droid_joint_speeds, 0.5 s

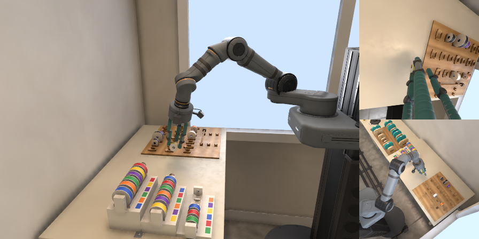R joints 26 -54 49 80 -37 55 -30, 658 72 94, 22 -21 -95, 82 -49 29, 45. Torso joints 747. Base. Camera 434 1081 556, 19 -93 -32, -98 -19 -3

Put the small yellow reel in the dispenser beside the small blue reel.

[-0.35, -0.08, 0.06, -0.15, 0.01, 0.30, 0.20, 0.70, 0.000, 0.000, 0.000, 0.000]
